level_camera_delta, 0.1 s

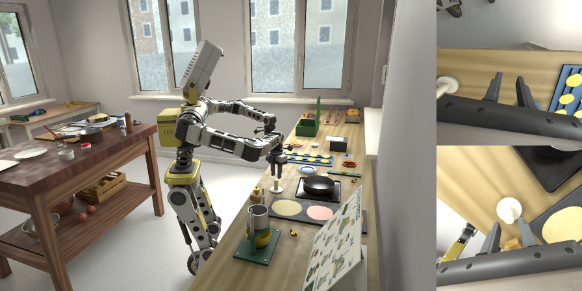R 263 707 1422, 0 100 0, 60 0 -80, 34. L 268 680 1659, 0 100 0, 58 0 81, 28. Base. Camera 807, -2 35 94, 100 6 0

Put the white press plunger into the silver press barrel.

R500500499 L500500500 B500500500
